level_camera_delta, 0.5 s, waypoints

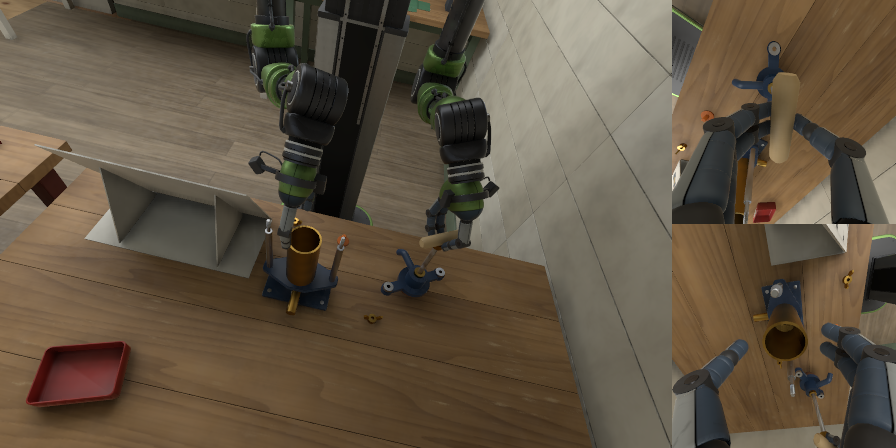R -9 492 378, -1 100 0, 24 0 97, 81, tips 0 -49 146, 12 48 147, -12 48 147. L 296 513 379, 6 99 -15, 33 -16 -93, 14, tips 0 15 144, 12 -16 147, -12 -17 147. Base. Camera 742, 11 79 61, 99 -14 0

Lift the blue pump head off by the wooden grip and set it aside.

R523518493500498499501t500500500i500500500m500501500 L500514502500500500486t500479490i500522489m500521490 B500500500
